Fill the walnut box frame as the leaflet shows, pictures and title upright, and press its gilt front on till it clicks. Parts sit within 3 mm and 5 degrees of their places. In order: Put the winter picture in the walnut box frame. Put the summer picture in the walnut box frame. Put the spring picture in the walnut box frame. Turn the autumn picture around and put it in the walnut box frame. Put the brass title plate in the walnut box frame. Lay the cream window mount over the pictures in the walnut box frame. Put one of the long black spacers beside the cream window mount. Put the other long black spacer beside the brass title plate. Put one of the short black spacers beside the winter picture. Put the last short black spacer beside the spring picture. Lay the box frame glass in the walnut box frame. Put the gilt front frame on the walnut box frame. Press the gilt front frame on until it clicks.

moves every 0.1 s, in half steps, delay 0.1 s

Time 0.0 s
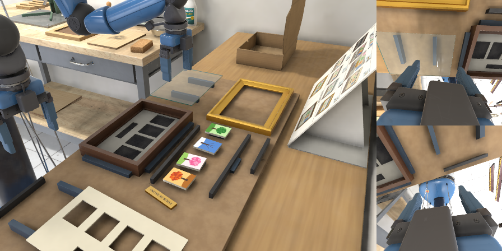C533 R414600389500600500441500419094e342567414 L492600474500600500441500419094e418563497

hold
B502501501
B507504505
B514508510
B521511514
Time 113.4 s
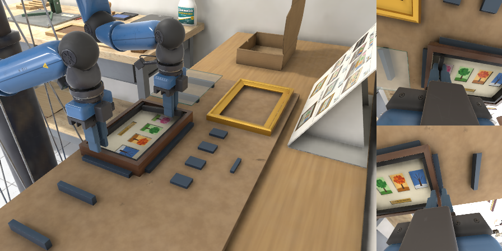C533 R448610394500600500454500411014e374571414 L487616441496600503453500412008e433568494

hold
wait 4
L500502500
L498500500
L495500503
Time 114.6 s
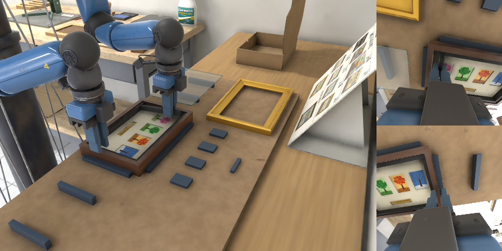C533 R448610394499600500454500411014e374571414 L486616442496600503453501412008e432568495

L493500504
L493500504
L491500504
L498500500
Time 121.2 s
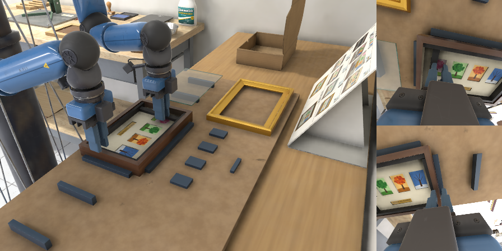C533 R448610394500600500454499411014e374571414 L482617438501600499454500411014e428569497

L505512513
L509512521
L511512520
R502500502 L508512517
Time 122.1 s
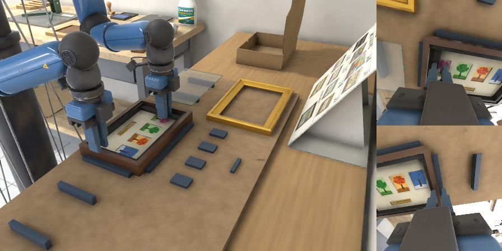C533 R448610394500600500454500411014e374571414 L483617441500600499454499411013e428569498

hold
L501502504
L501492504
L500484502
L500478502500500500540
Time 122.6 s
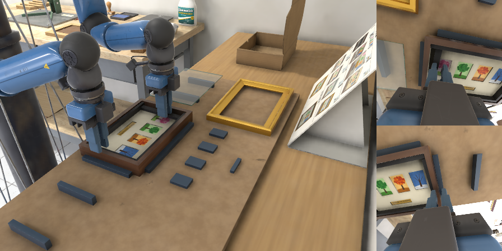C533 R448610394499600500454499411014e374571414 L483616441500600499454499411014e428570498

L497484505500500500540
L494494510500500500540
L490500521500500500538
L488500529
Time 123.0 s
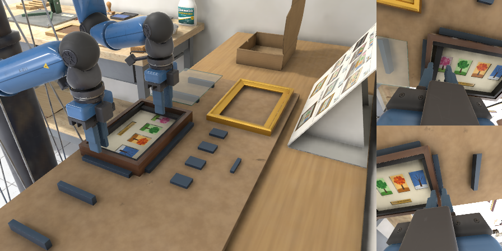C533 R448610394500600500454500411014e374571414 L482613443500600499454499411038e427570499

L489502525
L493500516
hold
L500500500
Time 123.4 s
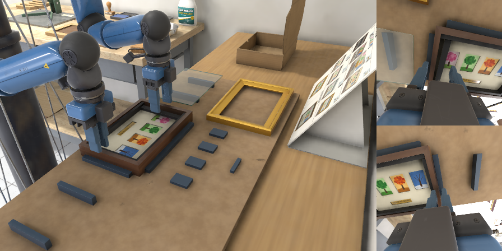C533 R448610394499600500454499411014e374571414 L480613448500600499454499411055e424571502

L500506500
L500514500
L500522500
L500524500
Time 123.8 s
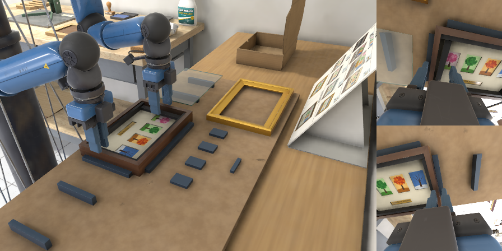C533 R448610394499600500454500411014e374571414 L480616447500600499454499411055e424571503

L500516500
L500506502
L501502506
L504500509
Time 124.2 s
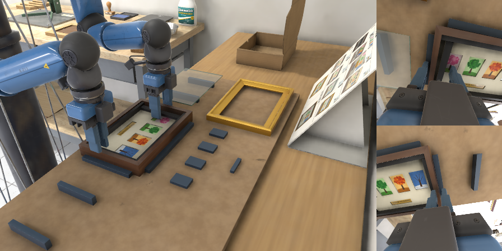C533 R448610394499600500454500411014e374571414 L481618448500600499454499411055e423571503

L507500513
L508500517
L508500517
L507498515
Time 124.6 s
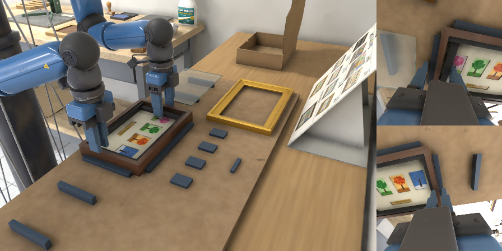C533 R448610394499600500454500411014e374571414 L482619451500600499454499411055e423571504

L506498511
L504500507
hold
hold
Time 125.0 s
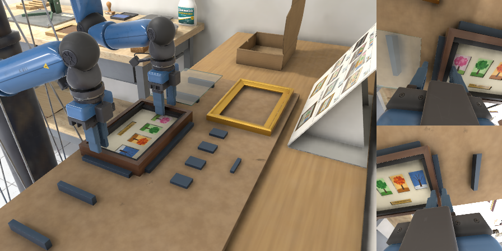C533 R448610394500600500454500411014e374571414 L483618453500600499454499411055e423571505

L500498502
L500496502
L500494502
L500494502
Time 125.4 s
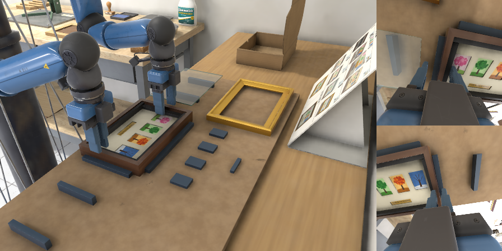C533 R448610394499600500454500411014e374571414 L483618453500600499454499411055e423571505

L500494502
L503494503
hold
L503496503
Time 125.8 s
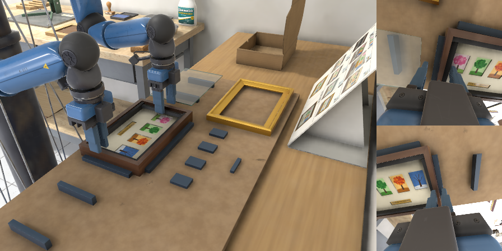C533 R448610393500600500454500411014e374571414 L483617452500600499453499411056e423571505

L503496505
L503496505
hold
L504498507
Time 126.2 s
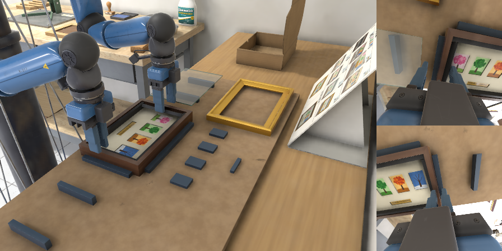C533 R448610393500600500454500411014e374571414 L483616453500600499453499412056e423571505

L504498507
L504498507
L504500509
hold
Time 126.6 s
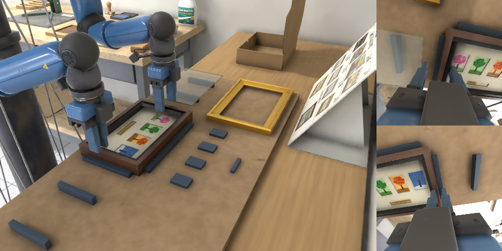C533 R448610393500600500454500411014e374571414 L483615453500600498453498412056e423571505

L504502507
L504504507
L504504507
hold
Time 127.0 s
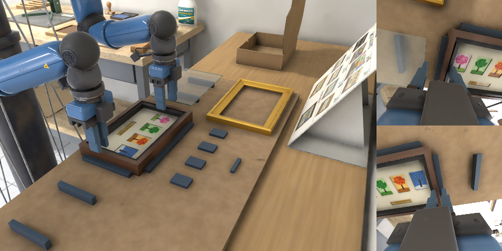C533 R448610394500600500454500411014e374571414 L484615454500600498454498411055e423571505

L500500500
L497496497
L497492495
L497490495
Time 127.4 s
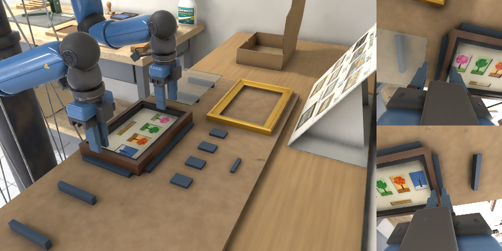C533 R448610394499600500454499411014e374571414 L484615454500600499454499411055e423571505

hold
hold
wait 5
L500498498
hold
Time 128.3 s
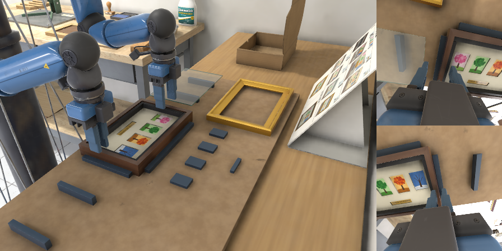C533 R448610394499600500454500411014e374571414 L484614454500600499454499411055e423571504

L500500500
hold
hold
R507500513500500500540 L500492500500500500532
R515500530500500500540 L501486504
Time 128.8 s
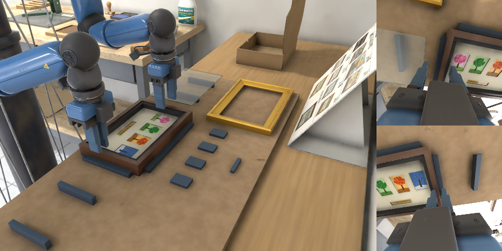C533 R448610394499600500454500411014e374571414 L484614453500600499454499411055e423571504

R529500557502500500540 L508484519
R542498581503500497540 L517488539
R549498594503500497540 L531494567498500502500
R550500598502500500540 L540498588497500503500
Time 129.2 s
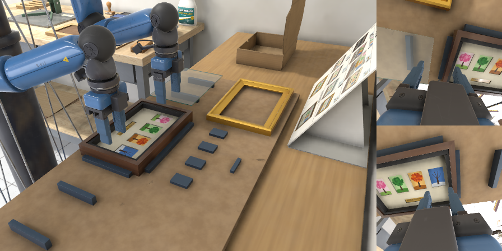C533 R455610408500600501454501411051e377571415 L486611459500600499453499411082e423571505

R550500600502500500530 L544498597496500501500
R552500599503500497500 L544500599498500500500
R552498597 L542500599498500502500
R550498598503500497500 L542500599498500502500
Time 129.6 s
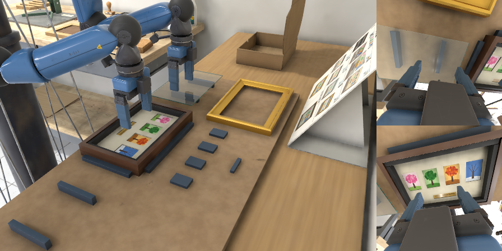C533 R467611429501600502454502411086e387569419 L496611481498600496454495412087e423571508

R550500598505500497500 L544500599498500500500
R552500597 L544500597498500500500
R552498597504500499500 L540500588
R550498598504500499500 L535504574500500500500
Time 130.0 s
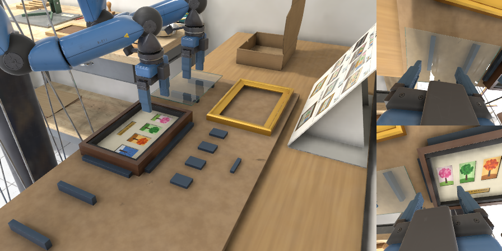C533 R478611451502600504454505411086e399564426 L505611502497600493454492412087e429570511

R550500596503500497500 L520510547
R546500588503500497500 L508512519
R532506561
R517512533 L500502498500500500500
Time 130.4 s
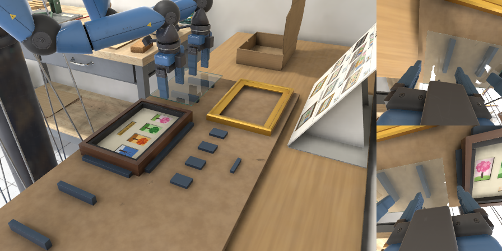C533 R489611471503600506454507411086e412556436 L509613510497600493454492412087e433570512

R507510513
R502506502
hold
hold
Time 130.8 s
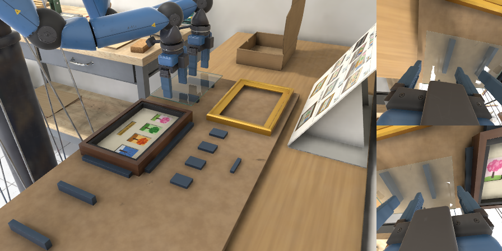C533 R490613473503600506454507412086e415553438 L509613510496600493454492412087e433570512

hold
R500500500
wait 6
R500498498
hold
hold
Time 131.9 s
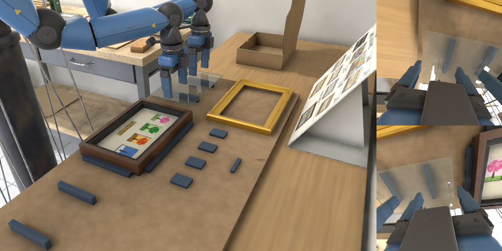C533 R490613473503600506454507412086e415553438 L509613510497600493454492412087e433570512

hold
R498504500502502500500 L500502500
R498508500 L500508500
R500516500 L500516500
R500520500 L498520500
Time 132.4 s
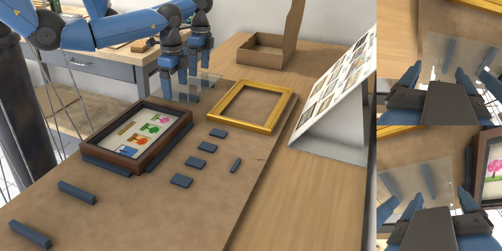C533 R490614473503600507453508412086e414554438 L509614510497600493454492412087e433570512

R500514500 L498514500
R500506500500500498500 L500506500
L500502500
hold
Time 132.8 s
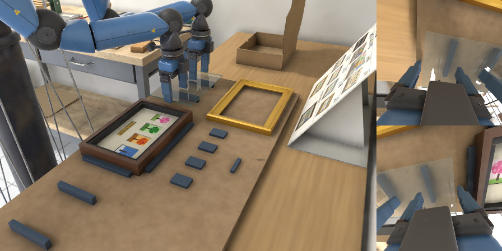C533 R490617473504600507453508412086e414554438 L509617510496600493454492412087e432570512

hold
R500500500500500500484 L500500500500500502483
hold
hold
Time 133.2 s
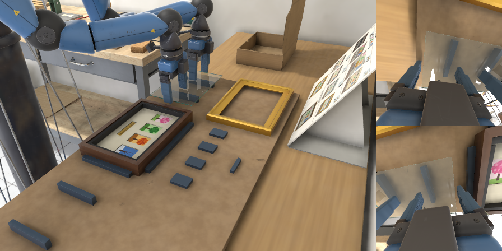C533 R490617473504600507453508412086e414554438 L509617510496600493454492412087e433570512

hold
hold
hold
hold
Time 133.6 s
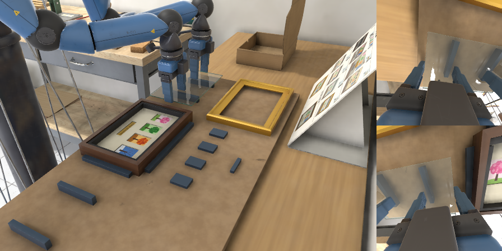C533 R490617472503600506453507412071e414554438 L510617511496600494454493412071e433570512

hold
R501490506 L497492495
R501482506 L497484495
R501468506 L497470495
R500460502 L494462491
R495468489 L489472478
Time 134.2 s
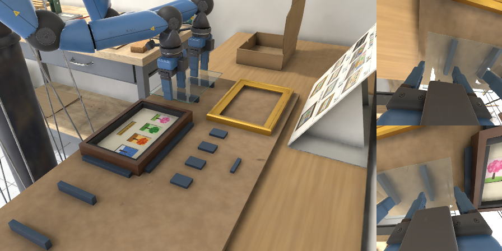C533 R489614472503600506453507412071e414554437 L510614511496600494454493412071e433570512

R487482470 L481484461498500500500
R476490448 L472492437498500498500
R466496428502500498500 L461498416
R461498416501500496500 L457498407498500498500
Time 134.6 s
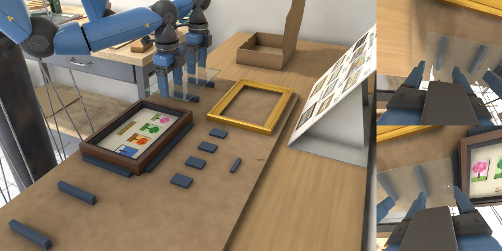C533 R486610465504600506453507412072e409558433 L506610503497600494454493412071e430570511

R460496412501500496500 L454498404
R460496412 L454498404496500499500
R461498414501500496500 L456498403496500499500
R461498414 L456498403
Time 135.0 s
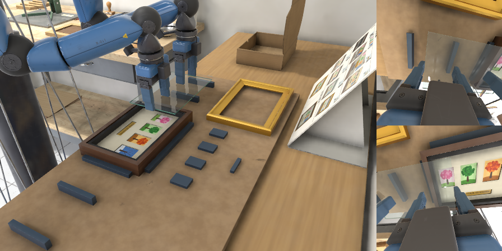C533 R477610445505600506453508412071e397565424 L497610484499600494454494412071e424571509

R461498414 L454498404496500499500
R460498412500500498500 L454498404
R460498412499500496500 L456498403496500499500
R461498414 L457498405
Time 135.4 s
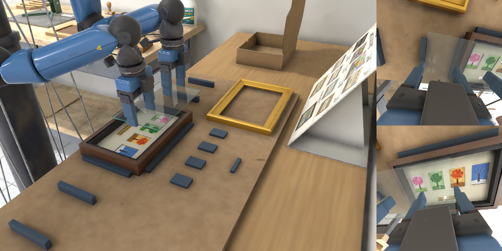C533 R468610426507600506453508412072e386569418 L488610464500600493454494412071e421571508

R464498420501500496500 L459498409496500499500
R471500435 L467500425
R480504455 L475502444
R489504478 L484502467
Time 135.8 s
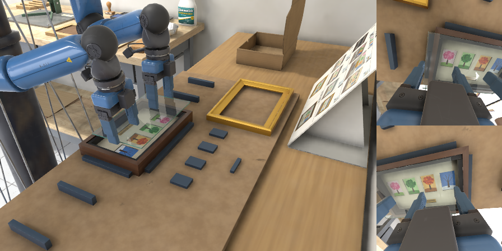C533 R459610408509599506453509412071e377571415 L480610446502600493453494412071e423571504

R497500495 L493500485
hold
hold
L499498494
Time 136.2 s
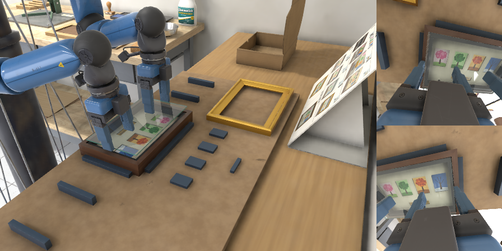C533 R458611404509599505453509412071e376571414 L478611442501600492453494412071e423571503

R503498503
hold
hold
hold
R505498505500498498500 L499498494498500498500
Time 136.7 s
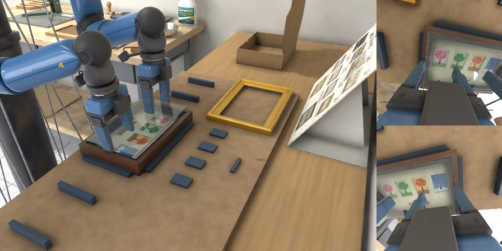C533 R458611404509599505453509412072e376571414 L478611442501600492453494412071e423571503

R507498503499498496500 L501500494497500497500
R507502503 L501502494
R505504505 L499504494
R503504505 L499506496496500501500
